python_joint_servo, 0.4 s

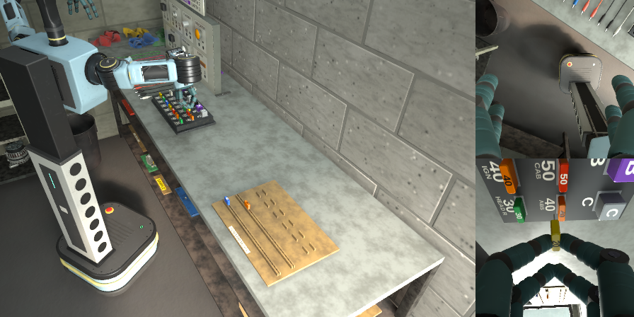R joints 102 64 -114 119 84 -103 85, 368 -341 967, -20 -41 -89, 86 -50 4, 1, tips 18 -8 130, 19 10 130, -19 4 129, -19 -5 130. L joints 154 52 -122 98 -52 107 -50, 402 271 1261, 0 0 -100, 0 -100 0, 112, tips 19 66 131, 19 -66 131, -19 -66 131, -19 66 131. Torso joints 730. Base. Camera -776 -1250 1828, 68 39 -63, 50 -86 1
right.servo_j([1.784, 1.120, -1.988, 2.076, 1.459, -1.797, 1.479])
right.gripper.move(0.001)
right.move_thumb(0.018, -0.008, 0.130)
right.move_index(0.019, 0.010, 0.130)
right.move_middle(-0.019, 0.004, 0.129)
right.move_ring(-0.019, -0.005, 0.130)
left.servo_j([2.680, 0.916, -2.129, 1.708, -0.908, 1.863, -0.866])
left.gripper.move(0.112)
left.move_thumb(0.019, 0.066, 0.131)
left.move_index(0.019, -0.066, 0.131)
left.move_middle(-0.019, -0.066, 0.131)
left.move_ring(-0.019, 0.066, 0.131)
torso.move(0.730)
base.move(0.000, 0.000, 0.000)

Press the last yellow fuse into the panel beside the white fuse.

right.servo_j([1.695, 0.692, -1.884, 1.748, 1.585, -1.787, 1.575])
right.gripper.move(0.000)
right.move_thumb(0.018, 0.021, 0.112)
right.move_index(0.020, -0.032, 0.093)
right.move_middle(-0.019, -0.035, 0.093)
right.move_ring(-0.019, 0.035, 0.094)
left.servo_j([2.681, 0.917, -2.129, 1.709, -0.907, 1.864, -0.866])
